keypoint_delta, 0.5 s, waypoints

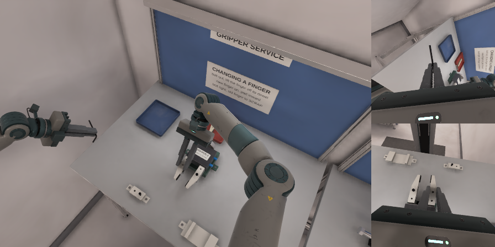R -18 826 398, -34 79 -51, -83 0 55, 21. L -372 772 512, 60 71 38, 60 -71 38, 5. Base. Camera 906, -1 81 58, 100 1 0

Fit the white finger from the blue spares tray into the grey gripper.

R501511500482500511516500488 L500500500497503498503497502 B500500500
